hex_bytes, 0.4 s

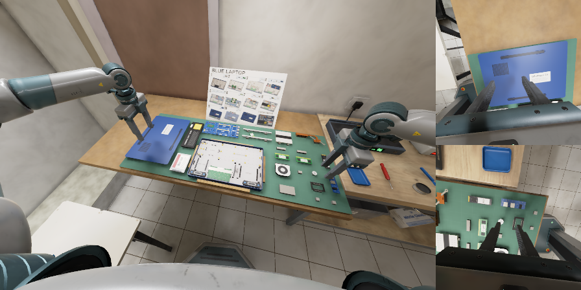R 433 501 300, -1 100 0, -22 0 -98, 44. L -341 478 496, 0 100 0, 21 0 98, 76. Base. Camera 598, 0 76 65, 100 0 0

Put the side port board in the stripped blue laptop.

A0B7C1946800800800A7F7FB7FE801800800800678800800800
